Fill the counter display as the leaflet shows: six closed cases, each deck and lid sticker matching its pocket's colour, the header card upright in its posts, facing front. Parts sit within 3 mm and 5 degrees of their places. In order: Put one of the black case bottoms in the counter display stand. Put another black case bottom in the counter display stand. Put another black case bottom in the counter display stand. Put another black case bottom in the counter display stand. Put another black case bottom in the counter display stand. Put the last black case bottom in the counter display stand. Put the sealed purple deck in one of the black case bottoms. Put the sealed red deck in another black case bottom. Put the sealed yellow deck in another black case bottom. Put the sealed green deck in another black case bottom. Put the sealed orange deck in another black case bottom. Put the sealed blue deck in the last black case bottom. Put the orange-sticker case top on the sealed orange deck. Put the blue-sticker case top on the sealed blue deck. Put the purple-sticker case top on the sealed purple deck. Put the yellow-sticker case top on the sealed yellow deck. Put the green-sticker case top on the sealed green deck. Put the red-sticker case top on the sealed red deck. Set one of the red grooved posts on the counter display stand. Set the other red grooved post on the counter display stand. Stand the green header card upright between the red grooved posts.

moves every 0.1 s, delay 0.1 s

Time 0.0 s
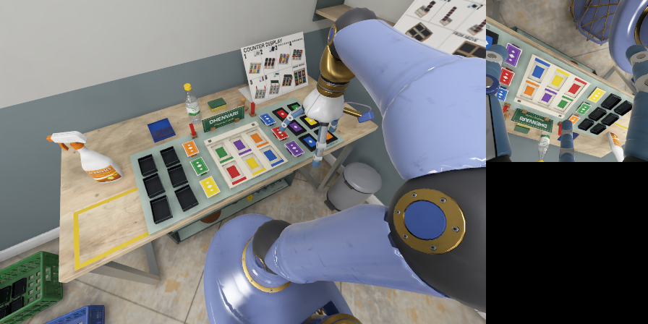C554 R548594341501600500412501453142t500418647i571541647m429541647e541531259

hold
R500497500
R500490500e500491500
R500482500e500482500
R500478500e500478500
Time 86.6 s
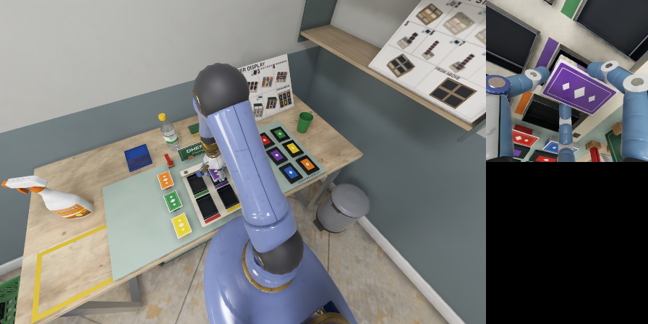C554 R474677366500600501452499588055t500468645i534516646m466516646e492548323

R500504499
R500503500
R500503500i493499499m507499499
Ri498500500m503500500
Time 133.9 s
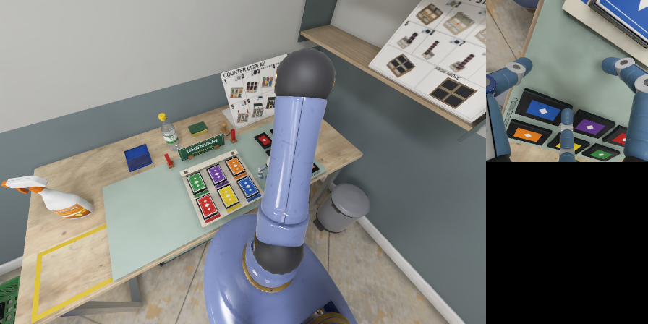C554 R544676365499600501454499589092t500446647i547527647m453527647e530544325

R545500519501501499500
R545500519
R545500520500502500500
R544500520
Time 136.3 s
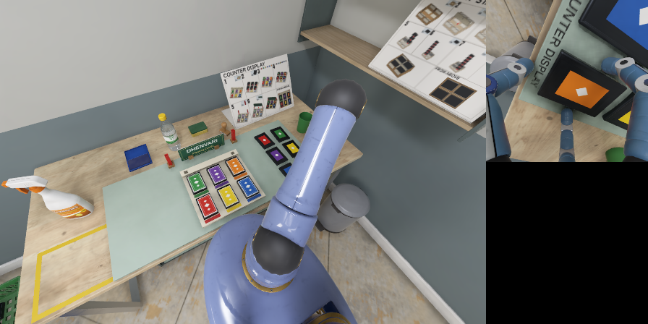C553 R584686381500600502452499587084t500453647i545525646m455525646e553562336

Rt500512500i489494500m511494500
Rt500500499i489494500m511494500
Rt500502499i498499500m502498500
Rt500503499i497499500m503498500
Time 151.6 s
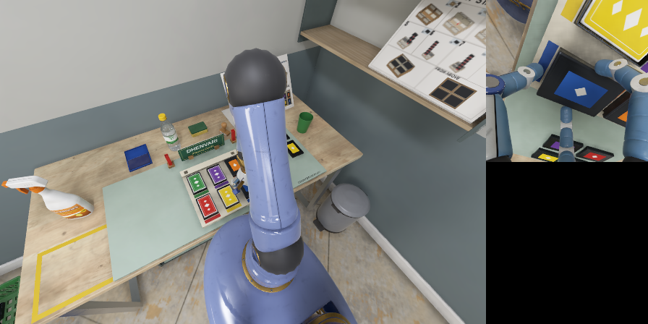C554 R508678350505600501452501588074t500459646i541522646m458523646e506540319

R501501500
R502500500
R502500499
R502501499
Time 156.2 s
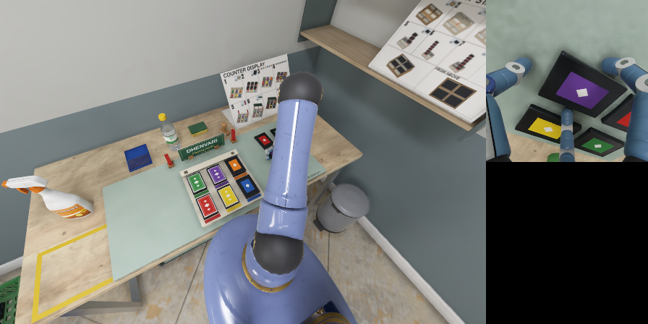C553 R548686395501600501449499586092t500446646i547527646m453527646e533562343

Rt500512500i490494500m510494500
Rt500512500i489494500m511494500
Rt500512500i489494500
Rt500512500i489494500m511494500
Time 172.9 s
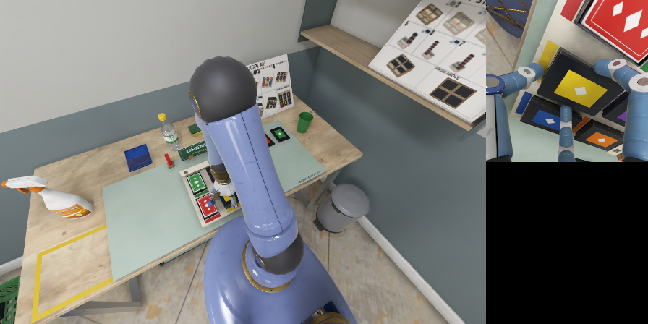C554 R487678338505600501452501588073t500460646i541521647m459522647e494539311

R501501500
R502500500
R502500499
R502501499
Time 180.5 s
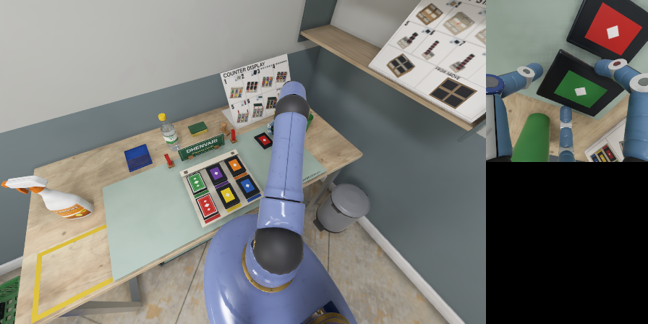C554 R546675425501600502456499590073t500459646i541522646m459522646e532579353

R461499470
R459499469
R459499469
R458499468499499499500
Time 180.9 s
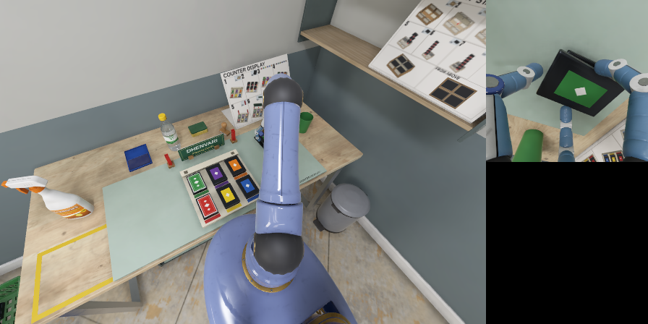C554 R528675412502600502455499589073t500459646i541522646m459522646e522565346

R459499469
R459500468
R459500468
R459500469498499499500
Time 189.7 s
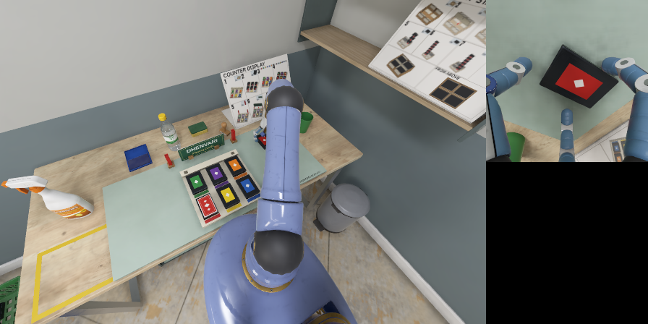C554 R534680421500600500444500583093t500446647i547527647m453527647e528575351

hold
R500501500
R500507500500502500500
R501512499500504500500
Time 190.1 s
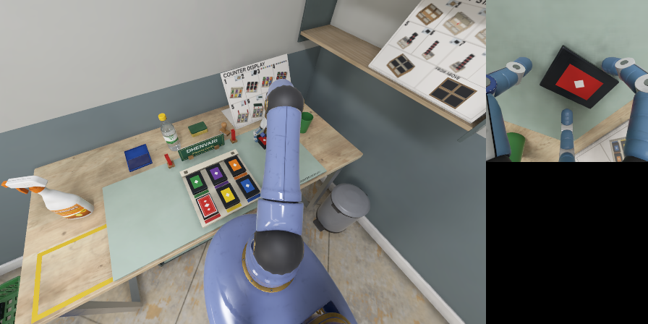C553 R534682421500600501445499584093t500446647i547527647m453527647e528576352

R501513499
R500512500
R500507500
R500504499t500503500i497498500m502499500
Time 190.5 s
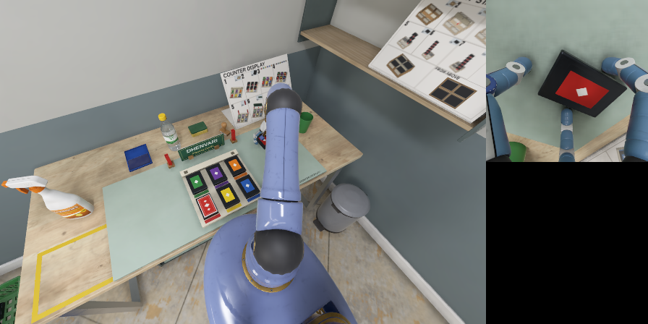C553 R534686421500600501447499585093t500446647i547527647m453527646e528578353

Rt500508500i493496500m507496500
Rt500512500i490494500m511494500
Ri489494500
Rt500512500i490494500m511494500
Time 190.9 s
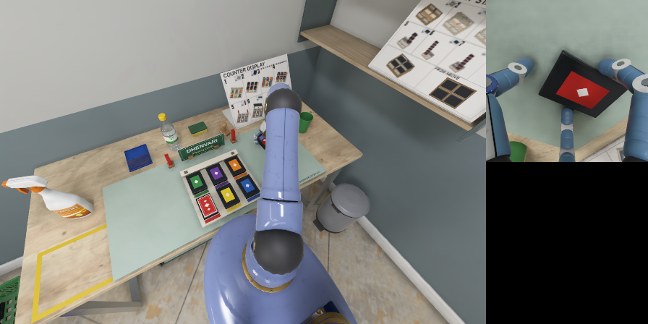C553 R534685421501600501447500585082t500450647i541523647m457525646e527578353

Rt500512500i501500500m500500501
R499504500500500500500t500512500i501501500
Rt500512499
Rt500503499i498500500m501499500
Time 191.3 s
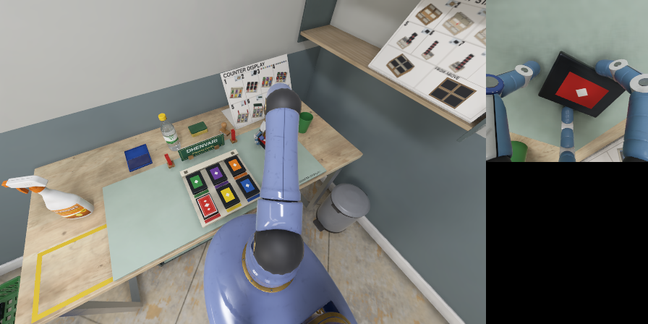C553 R534685421501600501447500585076t500459647i541523647m457525647e527578353

Ri496498500m504497500
hold
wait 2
R500502500
R500499499
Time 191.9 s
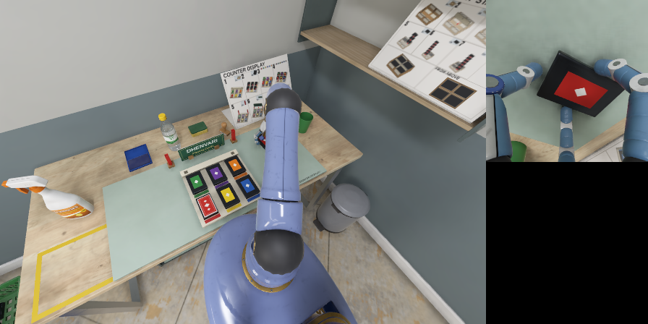C553 R534685421501600501447499585075t500458646i541521647m457523647e527578353

R498489498m504499500
R496479496
R493476490
R489481483
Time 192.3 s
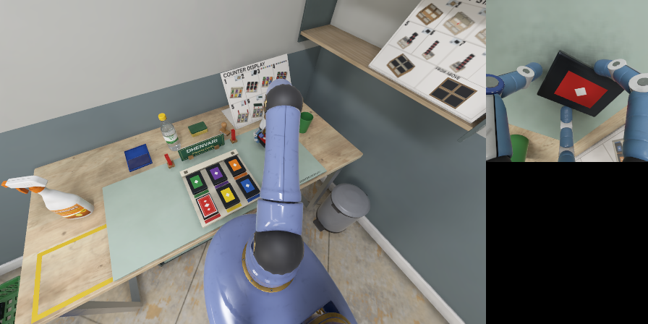C554 R532677418501600501447499585074t500458646i540521647m458523647e526572350

R481488474
R475494467499501499500e482474484
R473498462e479475483
R471499459
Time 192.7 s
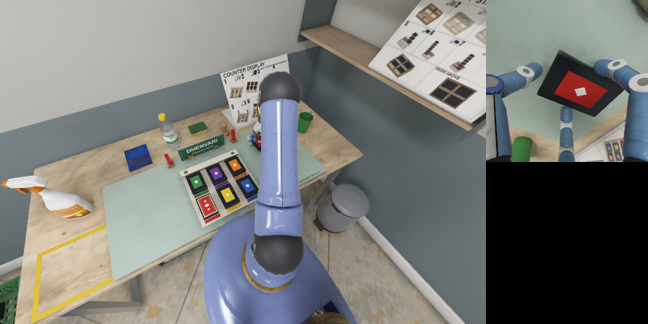C554 R522675405501600501448500585074t500458646i540521647m458523647e519560342

R471499459499501499500
R470500458
R470500459
R470499458499501500500
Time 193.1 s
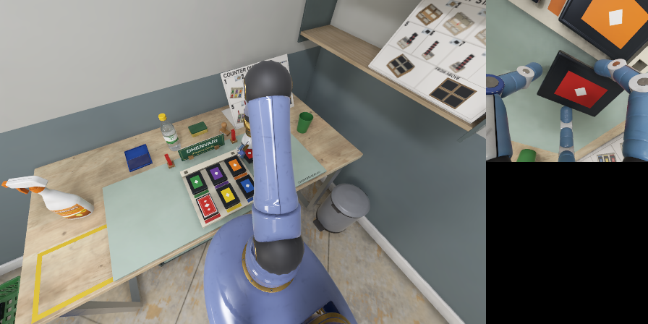C554 R507675384502600501449500586074t500458646i540521647m458523647e511551333

R470499458499501499500
R471500459499501499500
R471500459
R471500459499501499500
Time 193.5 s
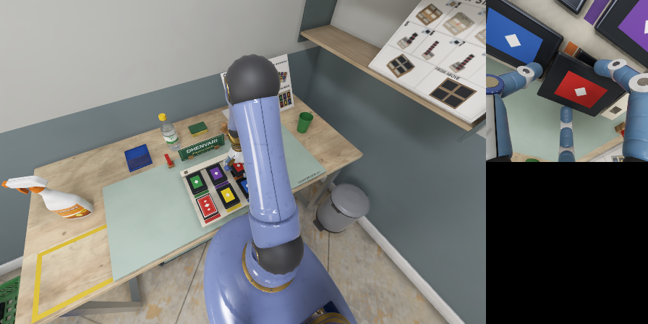C554 R494675366503600501450500587074t500458646i540521647m458523647e503544324

R470499459
R470499459
R472500460499501500500
R471500459499501499500
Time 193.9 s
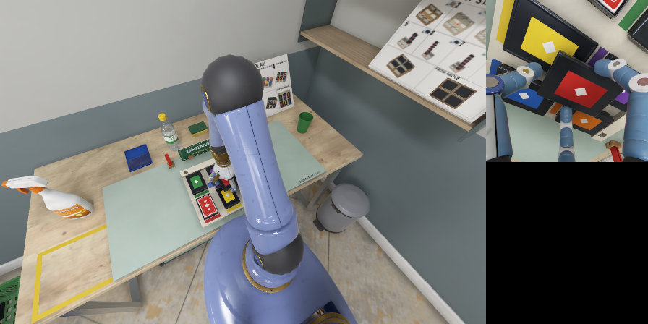C554 R482675350504600501451501587074t500458646i540521647m458523647e495541314

R470499459
R471499460499501500500
R476500465499501500500
R480500471
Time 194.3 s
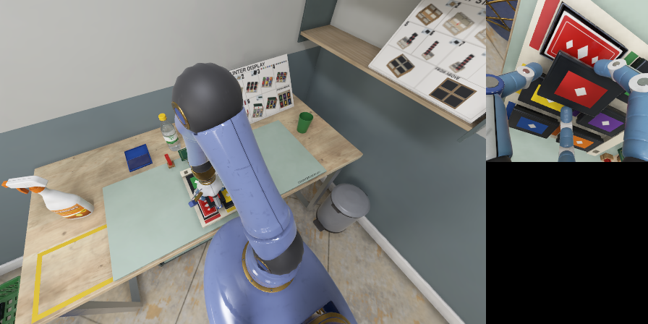C553 R469675331505600501452502588074t500458646i540521647m458523647e488539304

R486503481
R492505490
R497503496
R499501499500500500500
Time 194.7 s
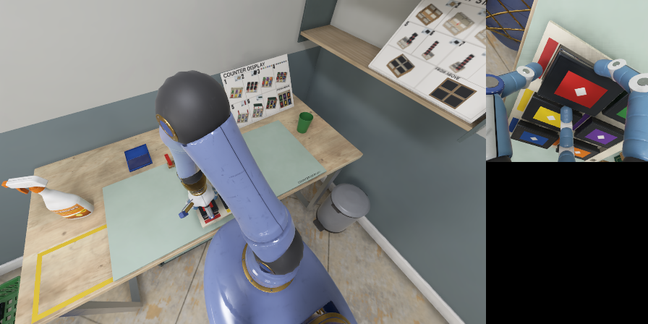C554 R466677327505600500452502588074t500458646i540521647m458523647e485540302

R500500500
hold
hold
hold
hold
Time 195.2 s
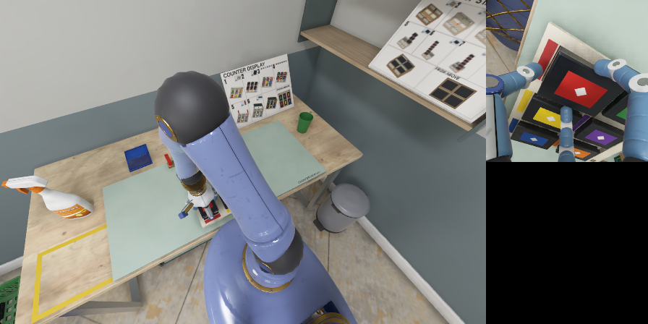C554 R465677327505600500452502588074t500458646i540521647m458523647e485540302

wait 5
R500502499500501499500
R499504498500502499500
R499504499
R500502500
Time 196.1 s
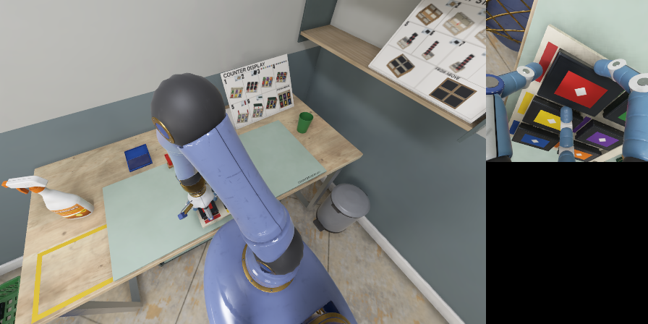C553 R465678327506600500454502589074t500458646i540521647m458523647e483541302

R501501500
R501502500
hold
R502500500
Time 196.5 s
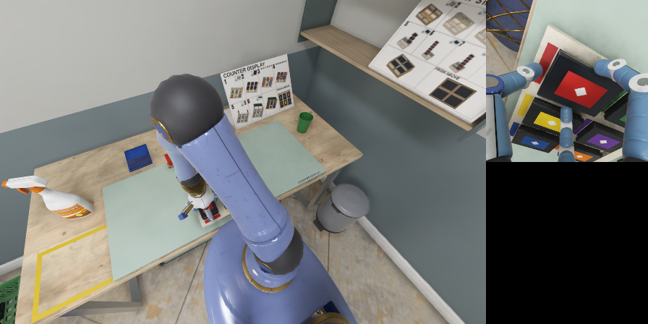C554 R466679327506600500454502589074t500458646i540521647m458523647e483541303

R503500499
R502501499
R501501500500500502500
R501501500501500503500
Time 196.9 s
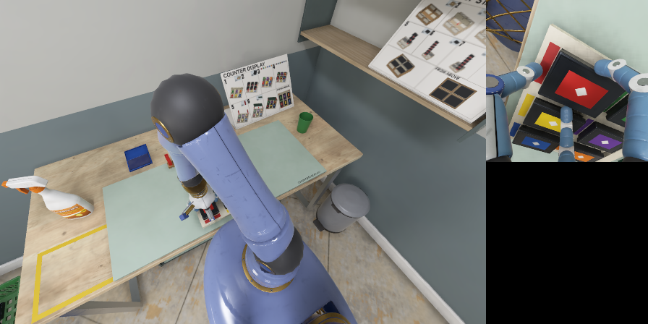C553 R466679326505600500454502589075t500458646i540522647m458523647e483541303

R501502500501500503500
R500502500500500503500
R500502500
R500502500
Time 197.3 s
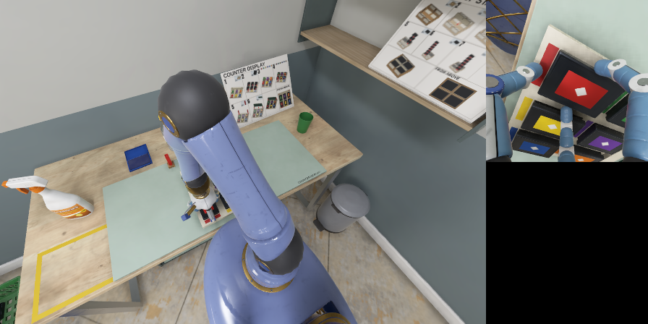C554 R466680326501600501454500589075t500458646i540522647m458523647e485541305

Rt500497500i498501500m502500500
Rt500493500i502503500m499502500
R500500500t500490500i505504500m497503500
Ri505504500m496503500
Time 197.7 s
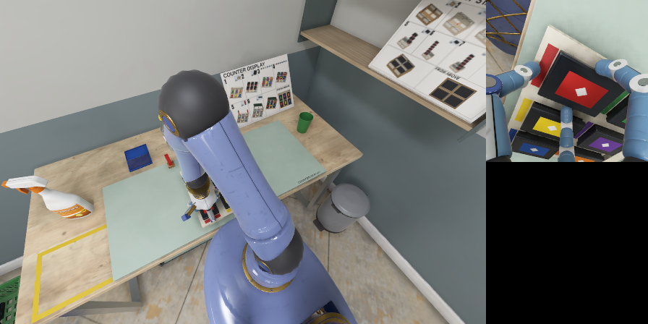C554 R466681326501600501454499589082t500452646i542524647m457525647e484541305

Rt500495500
hold
hold
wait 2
R500490500
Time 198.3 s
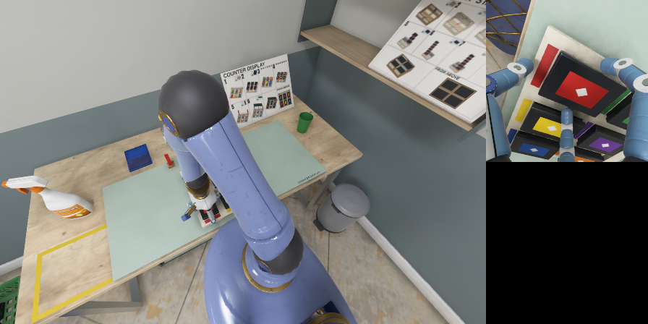C554 R466680326501600501454500589090t500447646i546526647m454527647e484541305

R499481501t500503500i498499500m502499500
R495480506t500509500i493496500m507496500
R489484512t500512500i490494500m510494500
R482489520500500500500t500512500i490494500m510494500
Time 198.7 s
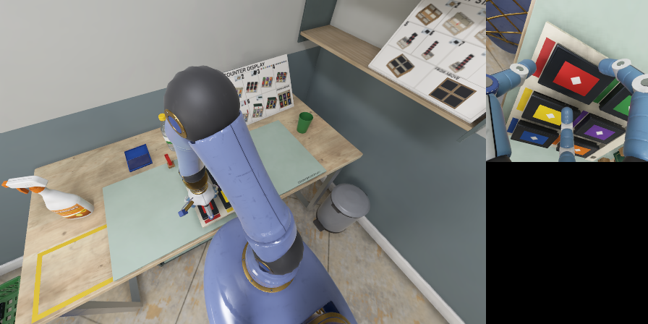C553 R464673329501600501454499589077t500455646i540523647m459524647e489538301

R475490528t500512500i490494500m510494500
R471490534t500512500i489494500m511494500
R470490535t500511500i489494500m511494500
R468490536500499501500t500505500i495497500m505497500
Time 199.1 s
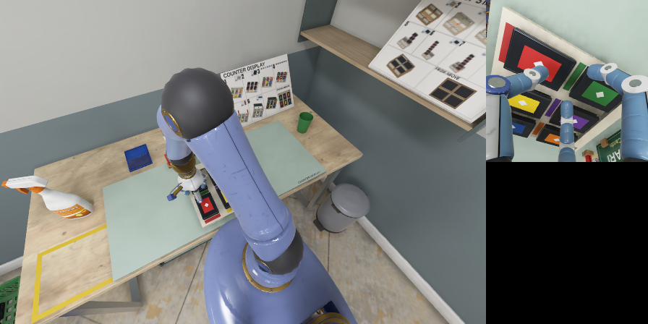C554 R452668343501600501454500589048t500470647i528516647m471517647e485541305

R468490536t500503500i495497500m505497500
R469490537t500503499i496497498m504497498
R469491536t500501500i498499500m503499500
R468493536t500502500i496498499m504498499
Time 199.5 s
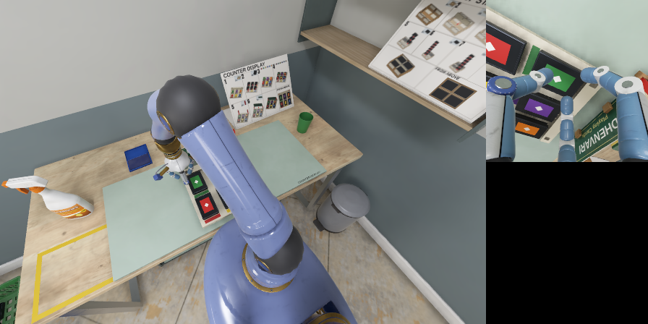C553 R436663361501600501453500588038t500473646i523513646m477514646e479548313

R468495537t500500501i500500501m500500501
R468498538500499501500
R469500537t500499500
R470502534
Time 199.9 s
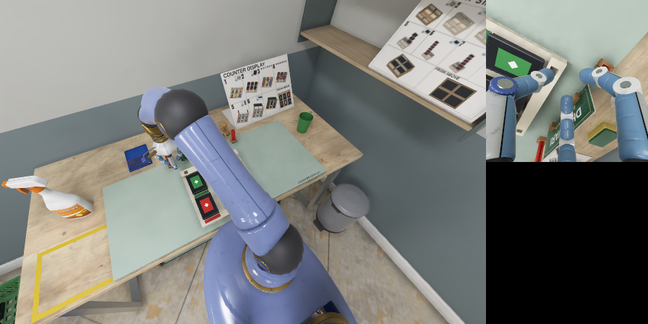C554 R422662377501600500452501588037t500473647i523513647m477513647e471561322

R472502532
R479502524
R486502516
R493500508
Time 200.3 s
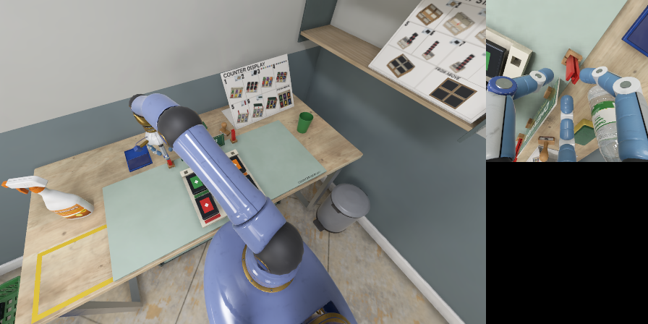C554 R414663387501600500452500588038t500473647i523513647m477513647e466575329

hold
hold
hold
R500512500
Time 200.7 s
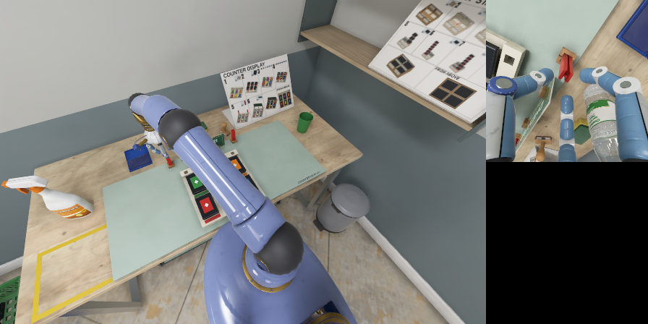C554 R414663387500600501452500588038t500473647i523513647m477513647e466576329

R501523500501500501500
R501528500
R501529499
R500523500
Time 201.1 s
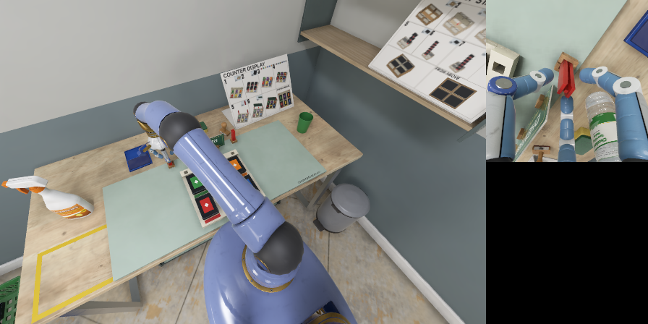C554 R414675387500600501452499588038t500473647i523513647m477513647e465580331

R500516500
R500507500
R500502500
hold
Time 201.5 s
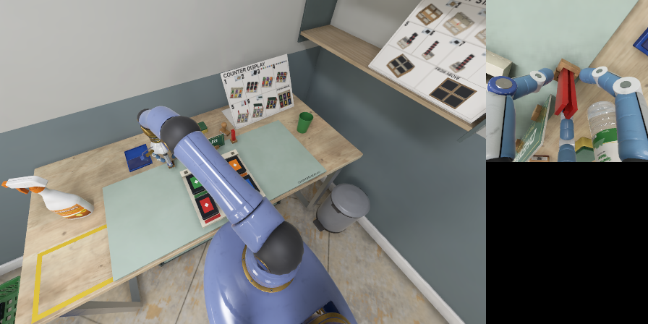C554 R414679387500600501452499588038t500473647i523513647m477513647e464583331

Rt500505500i495497500m505497500
hold
Rt500505500i495497499m505497499
Rt500505500i494497499m505497499
Rt500505500i495497500m505497500
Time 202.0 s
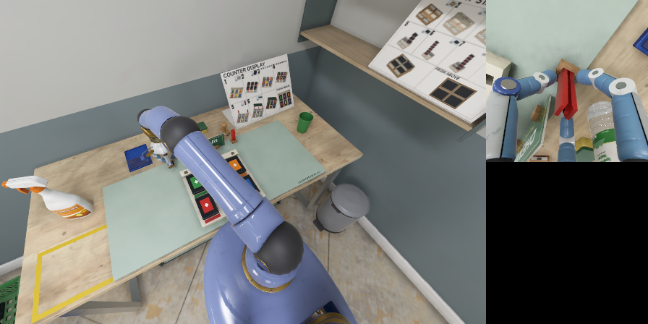C554 R414679387500600502452498588025t500479647i517510647m482510646e464582331

Rt500505500
Rt500505500i496498500m504498500
Rt500505500i495497500m505497500
Rt500502499i496498498m504498498
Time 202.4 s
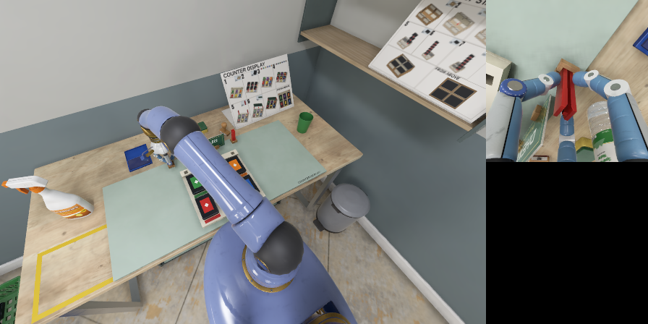C554 R414679387500600502452498588017t500484647i514508648m486508647e464582331

Rt500504498i493496496m507496496
Rt500504497i493496495
hold
Ri494497497
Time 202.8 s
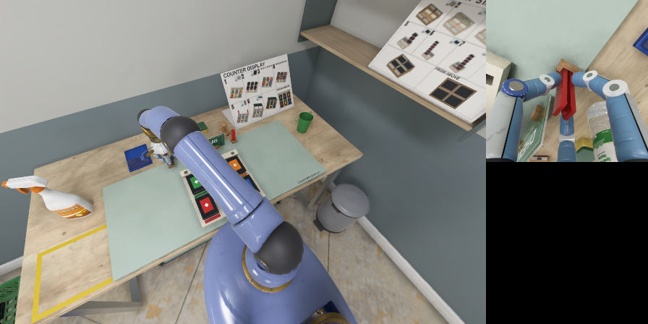C554 R414679387500600502452498588016t500484647i513507646m486508647e464582331

hold
hold
R500494500
R500488500
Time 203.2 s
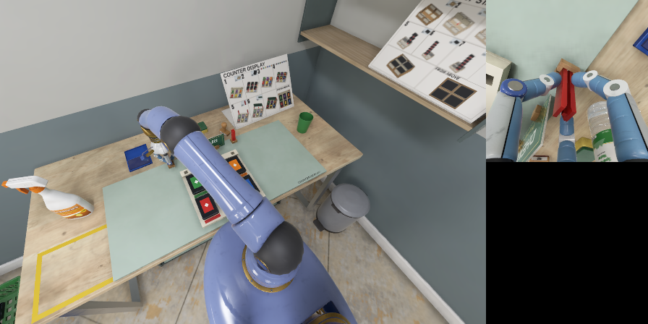C554 R414678387500600502452498588016t500484646i513507646m486508647e464582331

R501482499
R501479498
R503482495500500499500
R506486490500500498500
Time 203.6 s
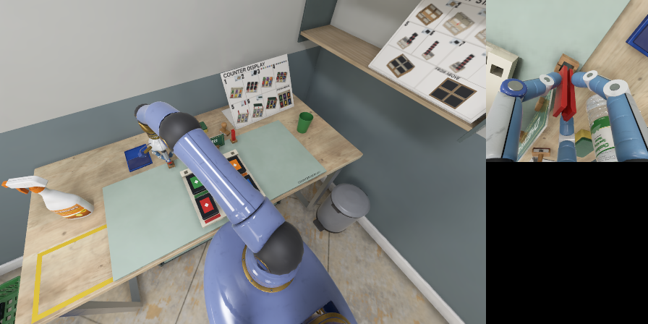C554 R414671386500600502452498588016t500484646i513507646m486508647e465577329

R513492482500500496500
R519497476500500494500
R525499476500500492500
R527500481500500492500
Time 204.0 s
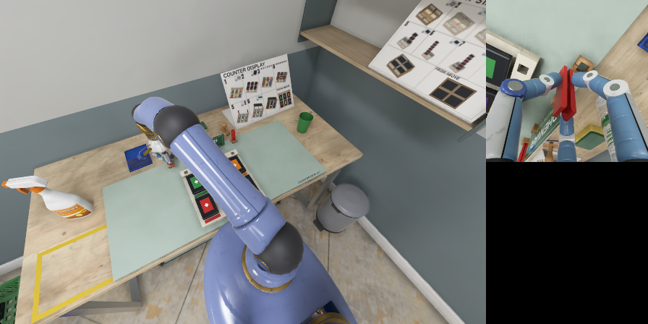C554 R421668378506600502452501588016t500484646i513507646m486508647e467567323

R527501486500500493500
R525503490501500493500
R518505494500501495500
R508507497500500497500
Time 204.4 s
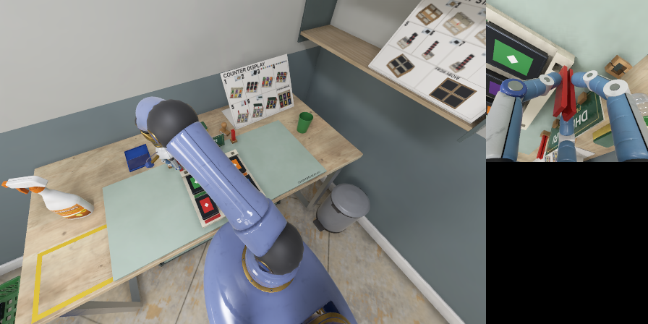C553 R433669372516599503453505588016t500484646i513507646m486508647e468562319

R503505499500500498500
hold
hold
hold
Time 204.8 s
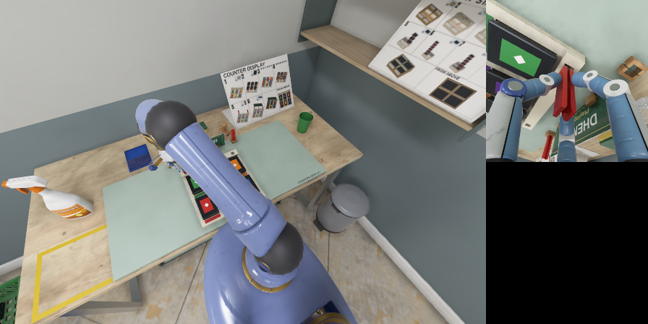C554 R434671372518598503453506588016t500484646i513507646m486508647e467563319

R500501501499498498500
R500502502498496496500
R500502502
R500502501
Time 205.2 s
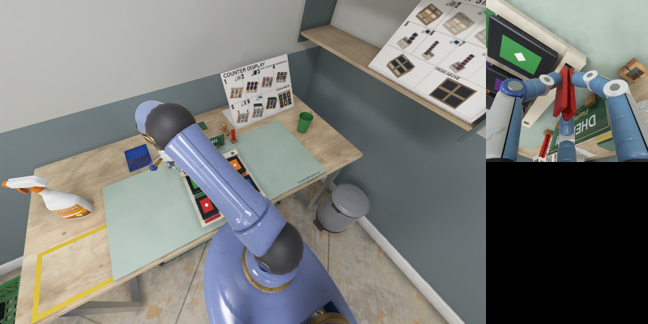C554 R434671372521598502451509586016t500484646i513507646m486508647e466565320

R500502500500500499500
R500502500
R500502500
hold
